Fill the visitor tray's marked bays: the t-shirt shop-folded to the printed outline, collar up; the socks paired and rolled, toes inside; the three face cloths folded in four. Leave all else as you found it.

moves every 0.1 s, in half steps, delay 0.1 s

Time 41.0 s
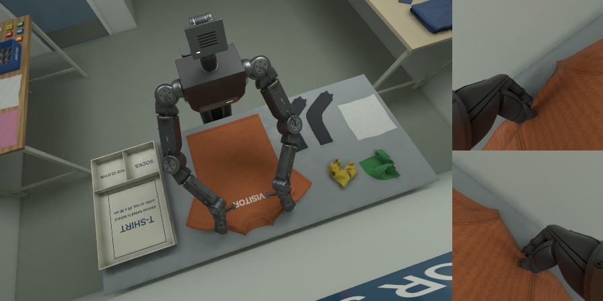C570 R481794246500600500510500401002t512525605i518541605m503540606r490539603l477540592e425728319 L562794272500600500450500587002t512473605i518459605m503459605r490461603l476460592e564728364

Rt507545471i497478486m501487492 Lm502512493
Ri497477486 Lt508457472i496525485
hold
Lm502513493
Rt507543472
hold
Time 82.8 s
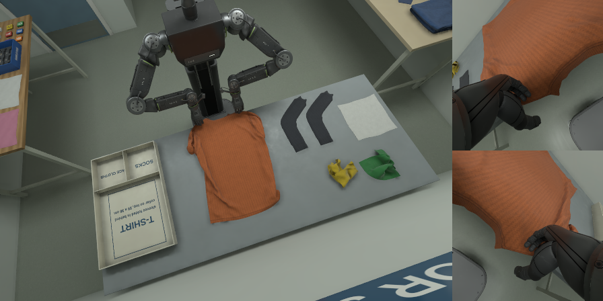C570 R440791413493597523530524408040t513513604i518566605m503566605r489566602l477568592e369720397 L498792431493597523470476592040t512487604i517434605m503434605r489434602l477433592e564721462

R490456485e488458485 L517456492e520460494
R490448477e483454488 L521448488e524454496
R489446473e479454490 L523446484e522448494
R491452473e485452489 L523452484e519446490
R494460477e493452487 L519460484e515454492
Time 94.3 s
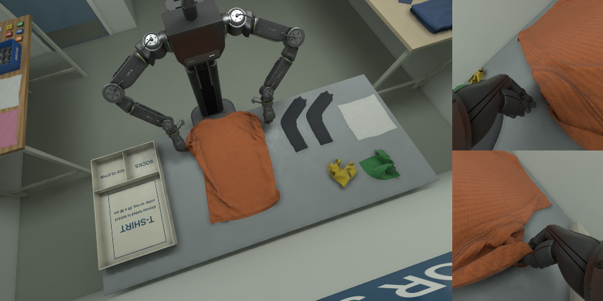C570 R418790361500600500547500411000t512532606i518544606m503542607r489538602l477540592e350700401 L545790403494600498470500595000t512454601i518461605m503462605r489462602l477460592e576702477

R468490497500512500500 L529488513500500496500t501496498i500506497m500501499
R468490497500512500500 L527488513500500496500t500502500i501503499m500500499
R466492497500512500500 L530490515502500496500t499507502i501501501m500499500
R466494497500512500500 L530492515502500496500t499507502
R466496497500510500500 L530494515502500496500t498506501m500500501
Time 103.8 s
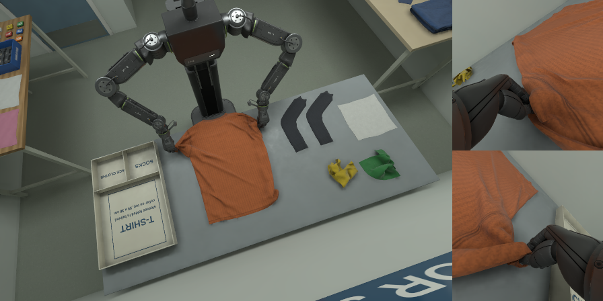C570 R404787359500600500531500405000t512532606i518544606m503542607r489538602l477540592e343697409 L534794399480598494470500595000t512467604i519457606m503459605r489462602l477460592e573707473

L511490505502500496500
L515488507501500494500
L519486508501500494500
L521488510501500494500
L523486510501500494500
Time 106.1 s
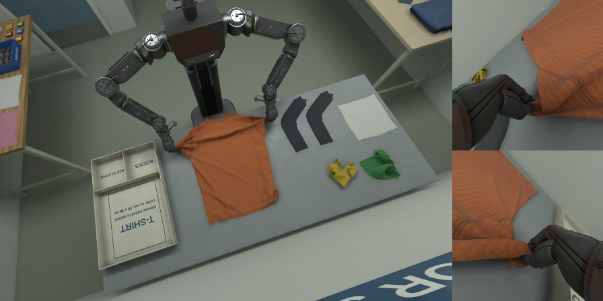C570 R404787359500600500531500405000t512532606i518544606m503542607r489538602l477540592e343697409 L549788405493600498469500595000t512467604i519457606m503459605r489462602l477460592e577700480

L488462505
L483456508502500498500
L481452508502500496500e504478504
Re504498496 L477450506502500496500
L474450505502500496500
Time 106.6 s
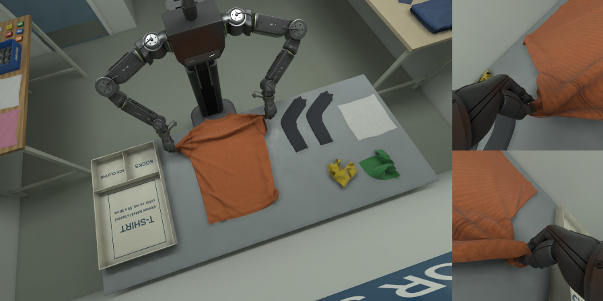C570 R404787359500600500531500405000t512532606i518544606m503542607r489538602l477540592e343697409 L546779406496600498469500595000t512467604i519457606m503459605r489462602l477460592e577697483

L470452503
L468454503502500496500
L464456502
L460456500
L458460498502502498500
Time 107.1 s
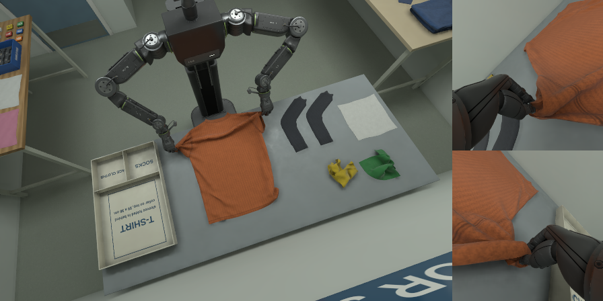C570 R404787359500600500531500405000t512532606i518544606m503542607r489538602l477540592e343697408 L539769406498600499469500595000t512467604i519457606m503459605r489462602l477460592e578694482

L455464496
L455468496500504498500
L453472497500506498500
L451476497500508500500
L451478495500508500500
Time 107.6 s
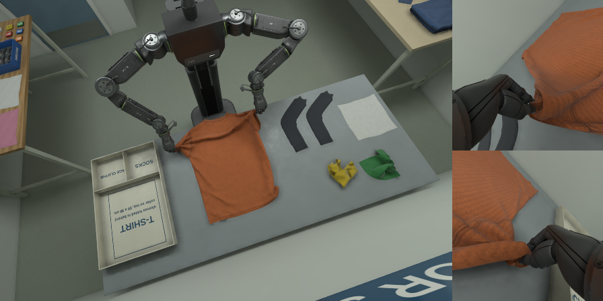C570 R404787359500600500531500405000t512532606i518544606m503542607r489538602l477540592e343697408 L529762405500600500471500596000t512467604i519457606m503459605r489462602l477460592e577693476

L453480493500508500500e488496455
L455484492500508500500
L461488494500506500500
L468492497500506500500
hold
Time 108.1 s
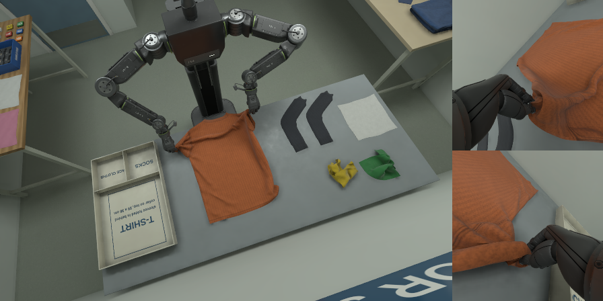C570 R404787359500600500531500405000t512532606i518544606m503542607r489538602l477540592e343697408 L519758403500600500477500597000t512467604i519456606m503459605r489462602l477460592e575693468

L492498501
L498498502
hold
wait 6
L492500499500502500500
L483502496500504500500
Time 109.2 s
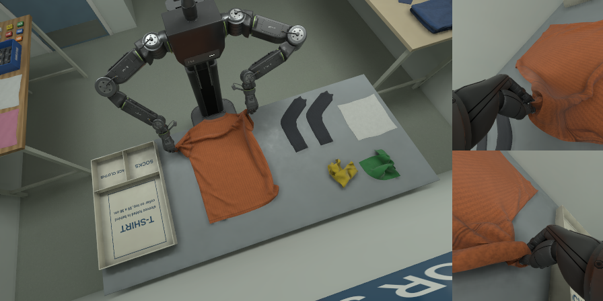C570 R404787359500600500531500405000t512532606i518544606m503542607r489538602l477540592e343697408 L518758403500600500478500598000t512467604i519456606m503459605r489462602l477460592e574693466

L471504493500508500500
L463506492500510500500
L457508488500512500500
L452510487498514500500
L450512487498516500500e478510456
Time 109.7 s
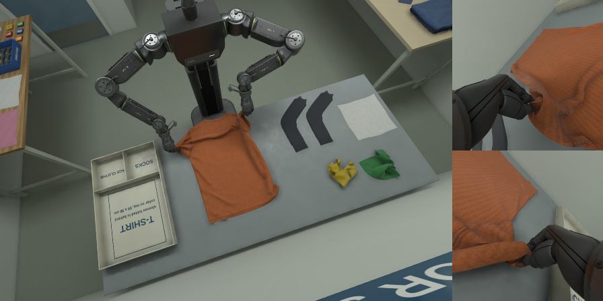C570 R404787359500600500531500405000t512532606i518544606m503542607r489538602l477540592e343697408 L511759400500600500484500599000t512467604i519456606m503459605r489462602l477460592e572695460

L450514487498516502500e478508458
L453516489500516502500
L455516488500514500500
L455518488500514500500
L455522488500514500500
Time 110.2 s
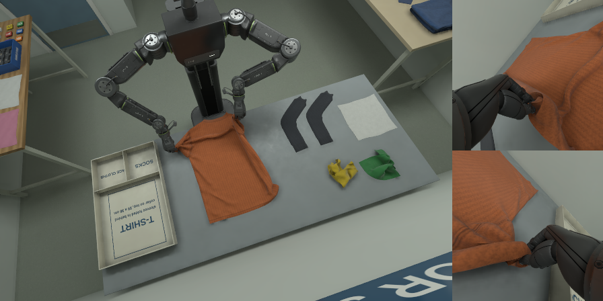C570 R404787359500600500531500405000t512532606i518544606m503542607r489538602l477540592e343697408 L500763397500600500496500600000t512467604i519456606m503459605r489462602l477460592e567697451

L455526488500514500500
L457528488500514500500
L457530488498514500500e471520469
L459532490498514502500e471516471
L463534490498512502500
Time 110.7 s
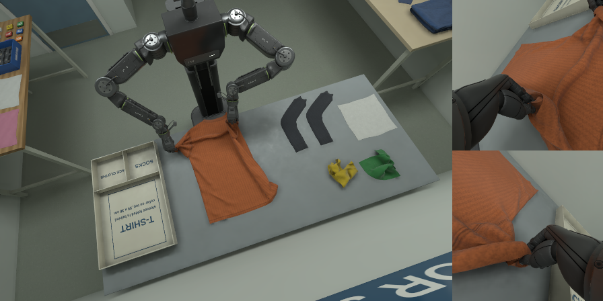C570 R404787359500600500531500405000t512532606i518544606m503542607r489538602l477540592e343697408 L490769394500600500507500600000t512467604i519456606m503459605r489462602l477460592e561702443

L465536491500512500500
L467538493500512500500
L469538493500510500500
L471540493500508500500
L473542495498508500500
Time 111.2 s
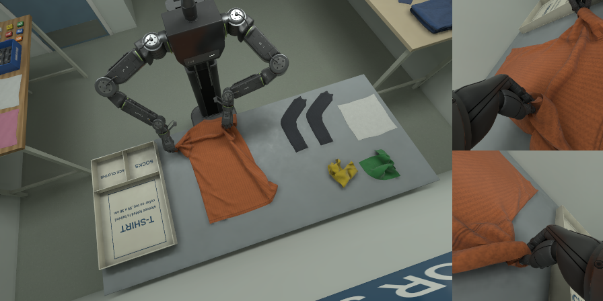C570 R404787359500600500531500405000t512532606i518544606m503542607r489538602l477540592e343697408 L482777391500600500515500599000t512467604i519456606m503459605r489462602l477460592e555707438

L477542494498508500500
L482540496500508502500
L486534497
L490526499500504500500
L494516501e489506493
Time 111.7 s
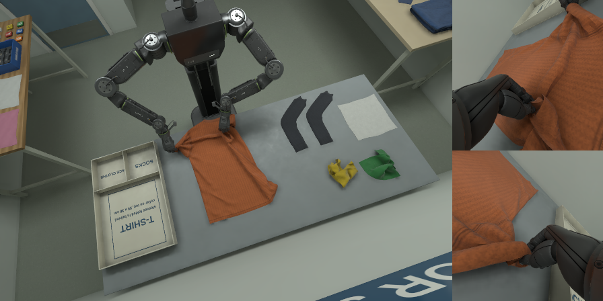C570 R404787359500600500531500405000t512532606i518544606m503542607r489538602l477540592e343697408 L478786389500600500520500598000t512467604i519456606m503459605r489462602l477460592e550713436

L496506502e493500495
Le498496496
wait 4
L502500502
hold
hold
Lt506463476i496524486m501509494r500497501l499498500
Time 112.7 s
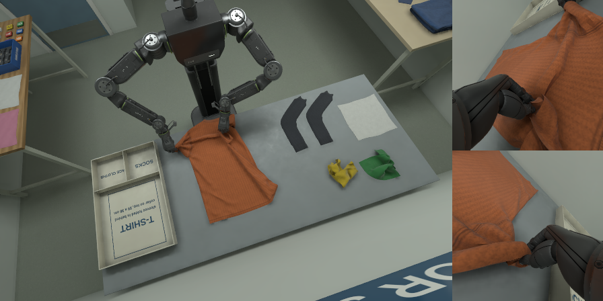C570 R404787359500600500531500405000t512532606i518544606m503542607r489538602l477540592e343697408 L477788389500600500521500598000t512467604i519456606m503459605r489462602l477460592e548713435

Lt503484491i498506496m500495499r499489502l497487502
Lt501512500i499485500m500480501r499475501l498477501
Lt501524501i499478499m500476501r499476500l500476500
Lt501529501i499477498m501479500r501484499
L502498502t500519500i499485499m501488499r501491499l501492499
Lt500507500i500495500m500495500r501495499l501495499
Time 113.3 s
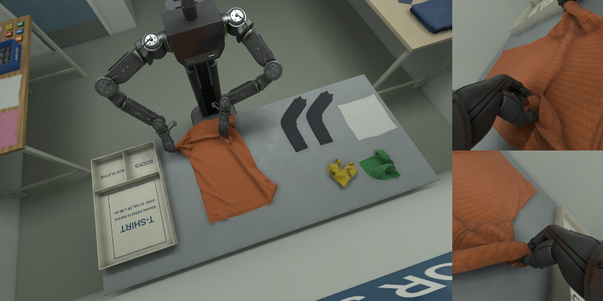C570 R404787359500600500531500405000t512532606i518544606m503542607r489538602l477540592e343697408 L477788389500600500521500598035t513484605i518436605m503437605r488437603l476435593e548713435

Lt500500501
Lt500498500
Li500501500
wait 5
L502486502500498500500
L504470502500494500500
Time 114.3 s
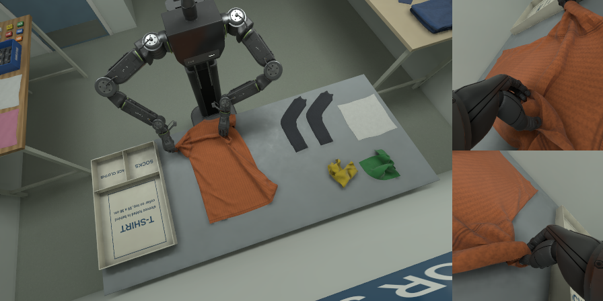C570 R404787359500600500531500405000t512532606i518544606m503542607r489538602l477540592e343697408 L477788389500600500521500598045t513489604i518432605m503432605r489432602l476430592e548713435

L508454501500492500500
L512444501500490500500
L518444500500488500500
L524448502500486500500e518472504
L532456501500484500500e523470508
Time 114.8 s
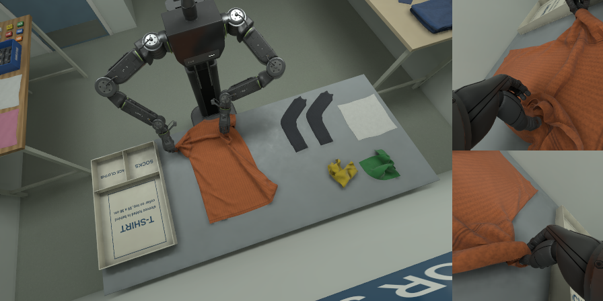C570 R404787359500600500531500405000t512532606i518544606m503542607r489538602l477540592e343697408 L480777389500600500514500599045t513489604i518432605m503432605r489432602l476430592e551709435

L538460502500484500500
L547464503500484500500
L555468505500486500500
L563472506500486500500
L571474507500486500500
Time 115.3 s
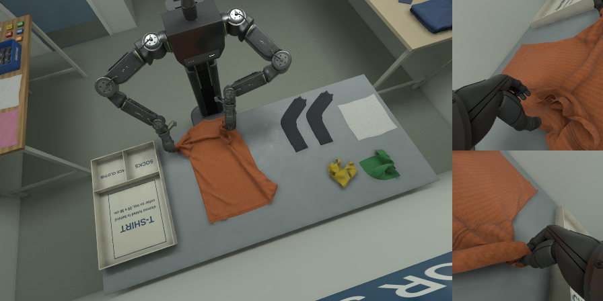C570 R404787359500600500531500405000t512532606i518544606m503542607r489538602l477540592e343697408 L489769389500600500502500600045t513489604i518432605m503432605r489432602l476430592e557704439

L579478508500484500500e545474548
L585482508500484500500e545470552
L587486508500486500500
L583490510500488500500
L573494509500490500500
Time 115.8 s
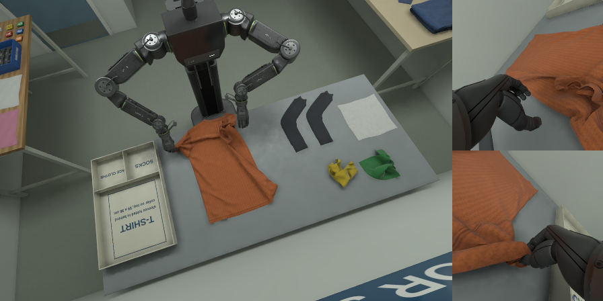C570 R404787359500600500531500405000t512532606i518544606m503542607r489538602l477540592e343697408 L507765391500600500491500600045t513489604i518432605m503432605r489432602l476430592e566698450

L557496508500492500500
L537498504500494498500
hold
hold
hold
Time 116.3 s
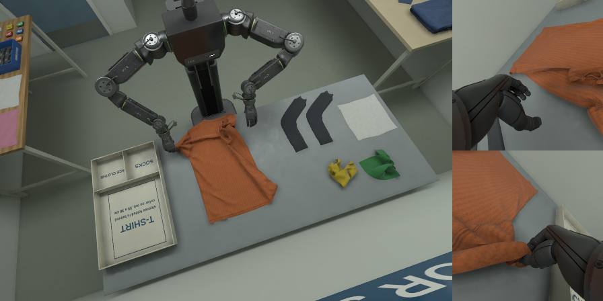C570 R404787359500600500531500405000t512532606i518544606m503542607r489538602l477540592e343697408 L516765391500600500486500599045t513489604i518432605m503432605r489432602l476430592e571696458

hold
L492500501500506500500
L486500499500512500500
L478500496500520500500
L471500495500526500500
L465502493500532500500e492492481
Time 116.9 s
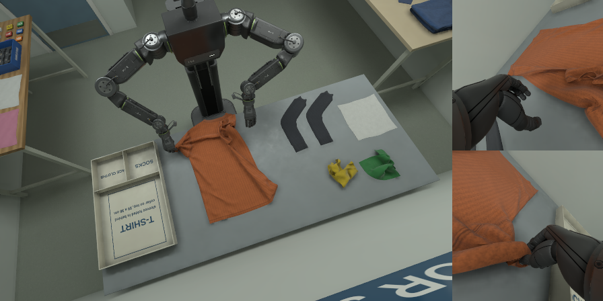C570 R404787359500600500531500405000t512532606i518544606m503542607r489538602l477540592e343697408 L515765391500600500491500600045t513489604i518432605m503432605r489432602l476430592e571696457

L461504492498534500500e490492477
L461506490498536502500
L461508490500536502500
L461508490500536500500
L461508492500536500500
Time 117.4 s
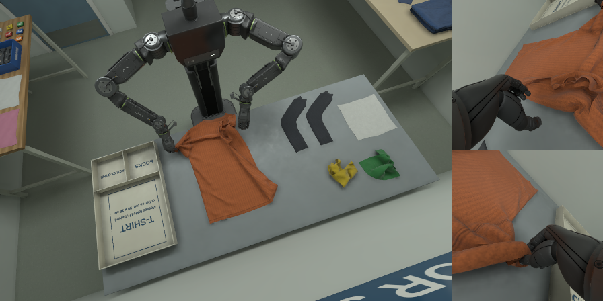C570 R404787359500600500531500405000t512532606i518544606m503542607r489538602l477540592e343697408 L506766389500600500518500598045t513489604i518432605m503432605r489432602l476430592e568695452

L461510492498538500500
L463512492500538500500
L463514492500536500500
L463514492500536500500e476482462
L463514492498536502500
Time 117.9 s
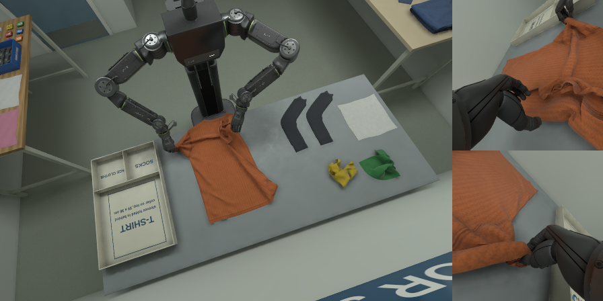C570 R404787359500600500531500405000t512532606i518544606m503542607r489538602l477540592e343697408 L498768386500600500542500591045t513489604i518432605m503432605r489432602l476430592e565694446

L465514491500538502500
L463516492500538500500
L461518490500536500500
L461522490500536500500
L461526492500536500500e445478447
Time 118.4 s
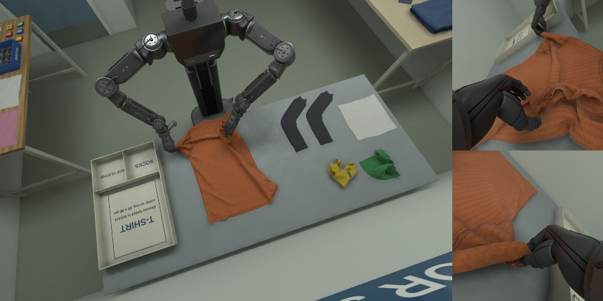C570 R404787359500600500531500405000t512532606i518544606m503542607r489538602l477540592e343697409 L490772384500600500566500575045t513489604i518432605m503432605r489432602l476430592e558690437

L465530493500536500500e438476446
L469532493498536500500e437484450
L479534492498530500500e459512470
L485536493498524500500
L492542501500516500500
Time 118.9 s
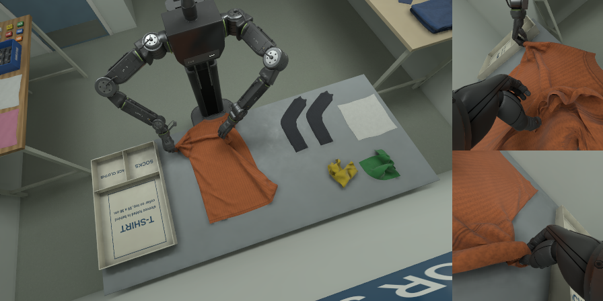C570 R404787359500600500531500405000t512532606i518544606m503542607r489538602l477540592e343697408 L482779381500600500585500552045t513489604i518432605m503432605r489432602l476430592e546686426

L496542504e505568512
L498538504
L498532504
L500520502
hold
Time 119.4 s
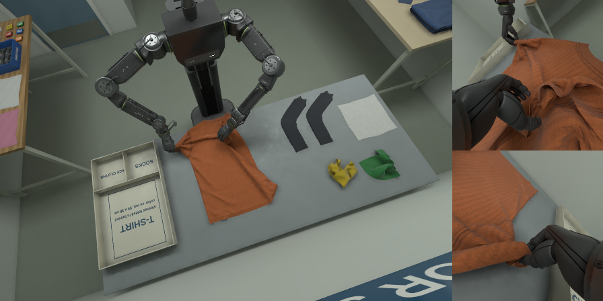C570 R404787359500600500531500405000t512532606i518544606m503542607r489538602l477540592e343697409 L480788381500600500589500546045t513489604i518432605m503432605r489432602l476430592e546698427

hold
hold
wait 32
L502498504t500499500i500501500m500501500r500501500l500501500
L505496506t500495500i500505500m500505500r500505500l500504500
L507496505l500504500
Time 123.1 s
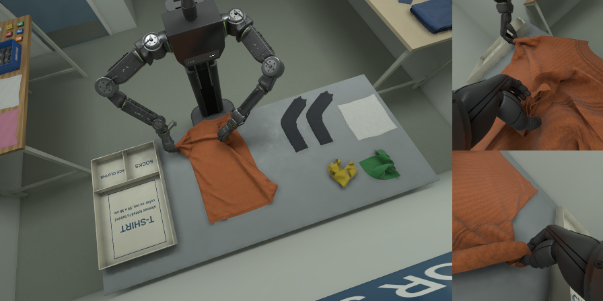C570 R404787359500600500531500405000t512532606i518544606m503542607r489538602l477540592e343697409 L481790381500600500589500546044t513489604i518432605m503432605r489432602l477431592e546699428

L507496505i500505500m500505500r500505500l500504500
Lt500496500i500505500m500505500r500505500l500505500
Li500505500m500505500r500505500
L502498502t500497500i500505500m500505500r500505500l500505500
Lt500497500i500505500m500505500r500505500l500505500
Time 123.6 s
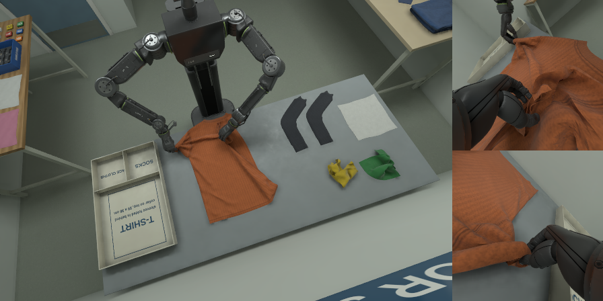C570 R404787359500600500531500405000t512532606i518544606m503542607r489538602l477540592e343697409 L481789381500600500589500546030t513483604i518440605m503440605r489440602l476438592e547699428

Lt500497500i500505500m500505500r500505500l501505500
L500498504t500496500i500505500m500505500r500505500l501505500
Li500505500m500506500r500505500l500505500
Lt500496500i500505500m500506500r500505500l500505500
Lt500496500i500506500m500506500r500505500l500505500
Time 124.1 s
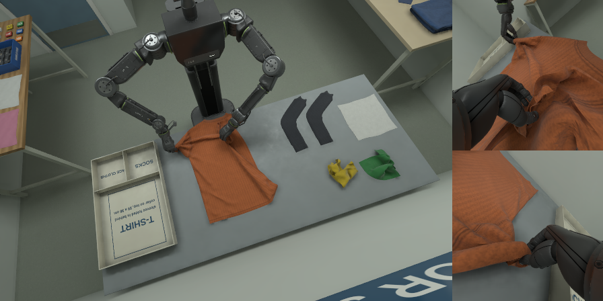C570 R404787359500600500531500405000t512532606i518544606m503542607r489538602l477540592e343697409 L482789381500600500589500546018t513478604i517447605m503448606r489448602l477445592e547699428

Lt500496500i500506500m500506500r500505500l500506500
Lt500496500i500506500m500506500r500505500l500506500
Lt499496500i500506499m500506499r500506500l500506500
Lt499496500i500506499m500506499r500506500l500506500
Lt500496500i500506499m500506500r500506500l500506500
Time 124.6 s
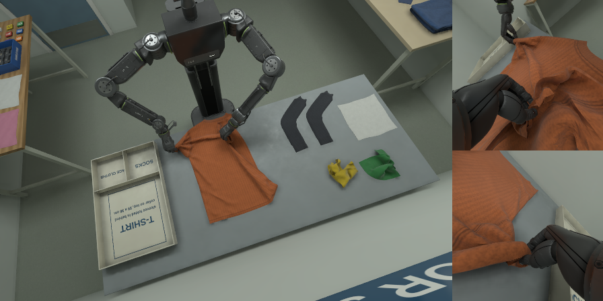C570 R404787359500600500531500405000t512532606i518544606m503542607r489538602l477540592e343697409 L482789381500600500589500546004t513473604i518456605m503457605r489456602l477454592e547699428

Lt500495500r500505500l500505500
Lt500494500i500504499
Lt500493500
Lt500492499
Lt501486495i499507497m501505497
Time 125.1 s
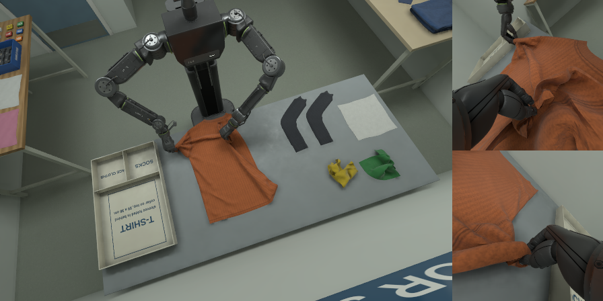C570 R404787359500600500531500405000t512532606i518544606m503542607r489538602l477540592e343697409 L482789381500600500589500546000t512471606i518459605m503460606r489461603l476460592e547699428

Lt504469485i497517492m502509494
L504494504t506457473i496525486m502513492
L509486505t507456470i496526484m502513491
L517476506m503512492
L523468510
L531464511
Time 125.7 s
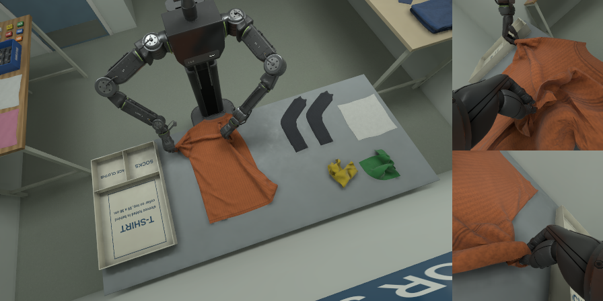C570 R404787359500600500531500405000t512532606i518544606m503542607r489538602l477540592e343697409 L483787381500600500589500546000t513467605i518458606m503462606r489462603l476460592e548697429

L537464512
L544468514500496502500
L548472513500494502500e535478531
L550476515500490500500e533480531
L554480515500490500500e533480533
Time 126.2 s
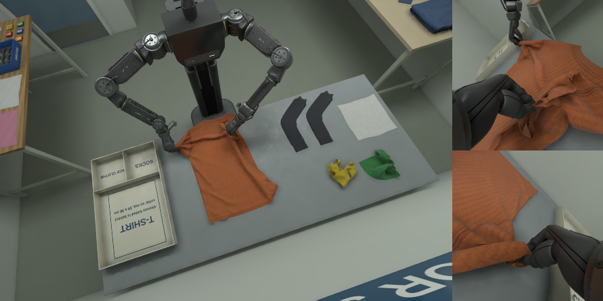C570 R404787359500600500531500405000t512532606i518544606m503542607r489538602l477540592e343697409 L492779383500600500587501548000t513467605i518458606m503462605r489462603l476460592e556693435

L556484517500490500500
L558484514500490500500
L560484516500490500500
L562486516500490500500
L562490516500490500500
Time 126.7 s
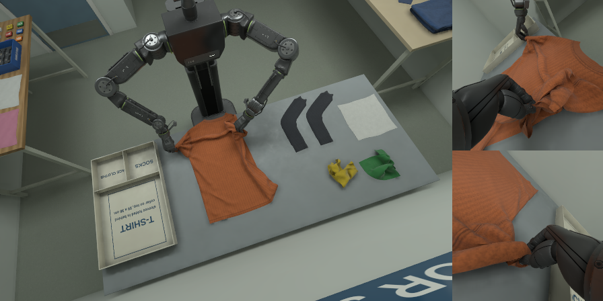C570 R404787359500600500531500405000t512532606i518544606m503542607r489538602l477540592e343697409 L503776386500600500584501555000t513467605i518458606m503462605r489462603l476460592e563690443

L560492516500490500500
L560496516500490500500
L560498514500490500500e522498540
L558502514500488500500
L557504512500488498500
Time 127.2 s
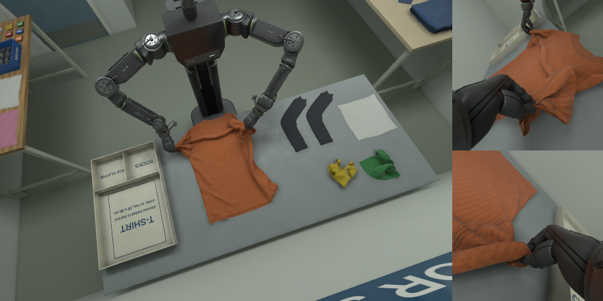C570 R404787359500600500531500405000t512532606i518544606m503542607r489538602l477540592e343697409 L518775389499600499579501562000t513467605i518458606m503462605r489462603l476460592e570690454

L558510514502488498500
L559512512500488498500
L557514512500488500500
L558516514500488500500
L558518514500488500500
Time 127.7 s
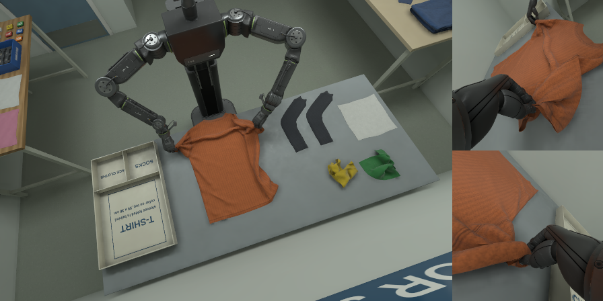C570 R404787359500600500531500405000t512532606i518544606m503542607r489538602l477540592e343697408 L531777392500600500573500569000t513467605i518458606m503462605r489462603l476460592e573691462

L556518515500488500500
L556518515500488500500
L554518517500490500500
L554520517500490500500
L554520519500490498500e504512520
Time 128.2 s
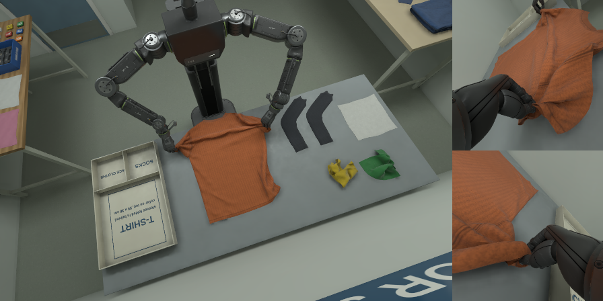C570 R404787359500600500531500405000t512532606i518544606m503542607r489538602l477540592e343697408 L543782395500600500567500575000t512466604i518458606m503461606r489462603l476460592e575695469

L552522519500490498500e504508518
L548520517500492498500e502510516
L540518514500492500500e501510514
L531514513
L523510510500496500500
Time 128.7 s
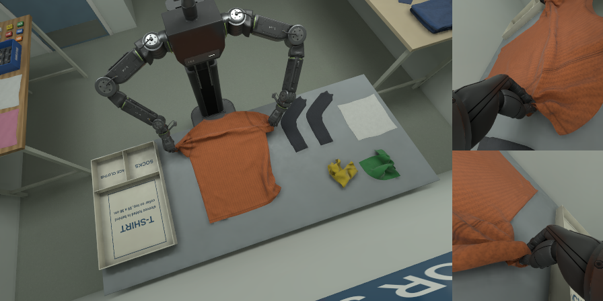C570 R404787359500600500531500405000t512532606i518544606m503542607r489538602l477540592e343697408 L554786398500600500562500579000t512466604i518458606m503461606r489462603l476460592e576697474

hold
hold
L500500502
hold
hold
hold
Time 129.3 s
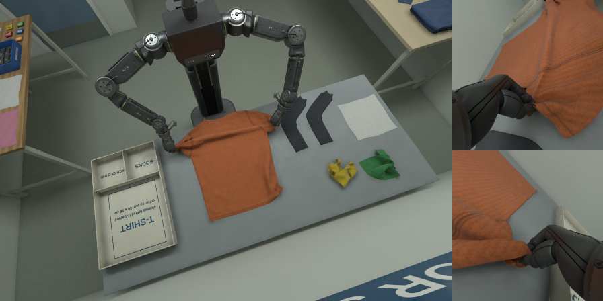C570 R404787359500600500531500405000t512532606i518544606m503542607r489538602l477540592e343697408 L556787399500600500561500580000t512466604i518458606m503461606r489462603l476460592e576698475

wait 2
R502492502500498500500
R504484504500496500500
R508474503500494500500
R511468505500492500500
R515462507500490500500
R517462508500488500500
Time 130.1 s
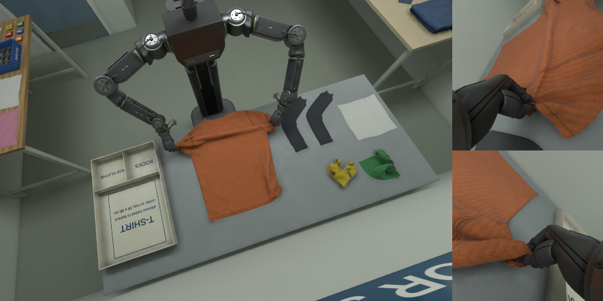C570 R405784359500600500533500406000t512532606i518544606m503542607r489538602l477540592e342695409 L556787399500600500561500580000t512466604i518458606m503461606r489462603l476460592e576698475

R521462510500486500500
R525466510500484500500
R531466511500482500500e503486494
R533470511500482500500e509484487
R533472513500484498500
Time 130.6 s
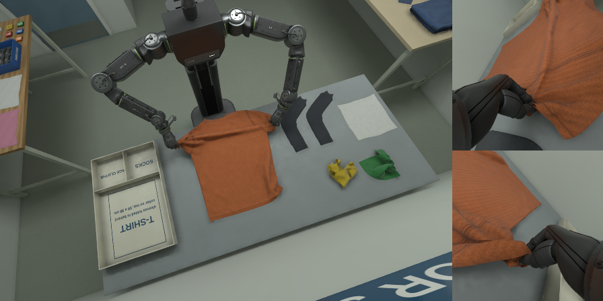C570 R410776361500600500544500410000t512532606i518544606m503542607r489538602l477540592e341693410 L556787399500600500561500580000t512466604i518458606m503461606r489462603l476460592e576698475

R531478513500486498500
R527482511500488500500
R523488510500490500500
R515492507
hold
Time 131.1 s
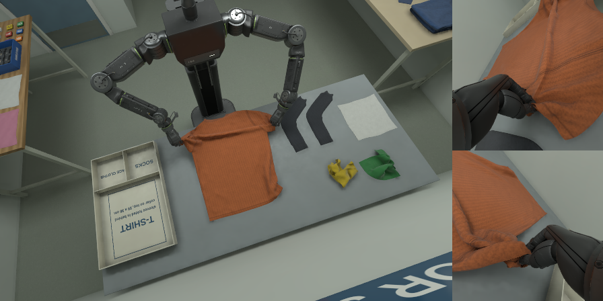C570 R417771363500600500553500415000t512532606i518544606m503542607r489538602l477540592e343690408 L556787399500600500561500580000t512466604i518458606m503461606r489462603l476460592e576698475

hold
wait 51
R498500500500498500500
R488504497500494500500
R477508494500490500500
R467512493500488500500
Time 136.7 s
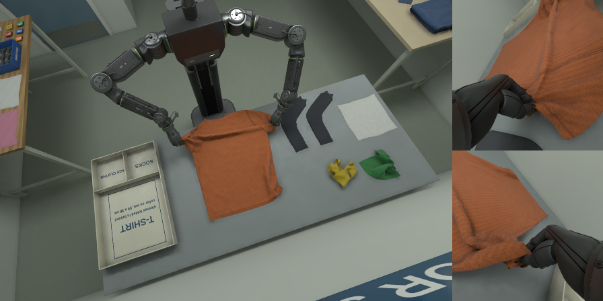C570 R417771363500600500555500417000t512532606i518544606m503542607r489538602l477540592e343690408 L556787399500600500561500580000t512466604i518458606m503461606r489462603l476460592e576698475

R467512493498486500500 L498498502
R475508494
hold
hold
hold
